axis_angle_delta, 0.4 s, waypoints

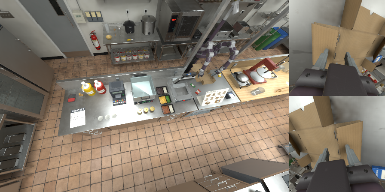R 407 -142 59, 1 40 -92, 0 -92 -40, 55. L 408 140 59, 0 -40 -92, -1 -92 40, 55. Base. Camera 1306 -1551 1540, -41 14 -90, 21 98 6

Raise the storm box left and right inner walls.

right position: 1.1 -0.4 7.5; rotation: -1.00 0.00 -0.02 10.0; gripper: 5.5
left position: 1.2 0.5 7.5; rotation: 1.00 -0.02 0.02 9.8; gripper: 5.5
base: 0.0 0.0 0.0
